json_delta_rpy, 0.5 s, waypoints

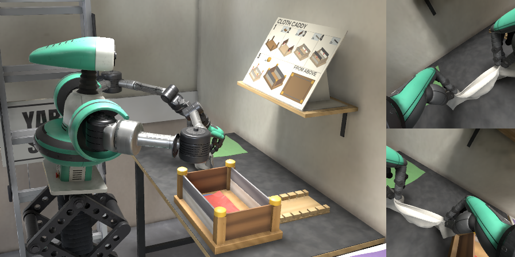R 522 -19 960, 0 18 -98, 100 0 0, 0, tips 15 38 125, 25 49 125, 6 49 126, -10 43 56, -22 42 51. L 517 135 961, 0 -12 -99, -100 0 0, 0, tips 9 -41 124, 23 -44 124, 6 -57 124, -10 -43 56, -22 -42 51. Base. Camera -216 -1569 1660, 37 87 -34, 92 -38 2

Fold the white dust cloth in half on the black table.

{"right": {"position": {"x": 21.5, "y": -1.1, "z": -26.4}, "rotation": {"roll": 0.1, "pitch": -0.1, "yaw": 0.0}, "thumb": {"thumb_x": 5.8, "thumb_y": 42.9, "thumb_z": -24.5}, "index": {"index_x": -7.8, "index_y": -19.9, "index_z": -10.7}, "middle": {"middle_x": -2.5, "middle_y": -21.1, "middle_z": -14.4}, "ring": {"ring_x": 0.0, "ring_y": -0.1, "ring_z": 0.3}, "little": {"little_x": 0.4, "little_y": 0.0, "little_z": -0.1}}, "left": {"position": {"x": 21.0, "y": 0.2, "z": -26.3}, "rotation": {"roll": 0.0, "pitch": -0.1, "yaw": 0.0}, "thumb": {"thumb_x": 7.4, "thumb_y": -20.2, "thumb_z": -7.9}, "index": {"index_x": -2.7, "index_y": 6.1, "index_z": -2.6}, "middle": {"middle_x": -0.5, "middle_y": 8.2, "middle_z": -3.3}, "ring": {"ring_x": -0.1, "ring_y": 0.0, "ring_z": -0.1}, "little": {"little_x": 0.4, "little_y": 0.0, "little_z": 0.1}}, "base": {"forward": 0.2, "left": 0.0, "turn_left": 0.0}}
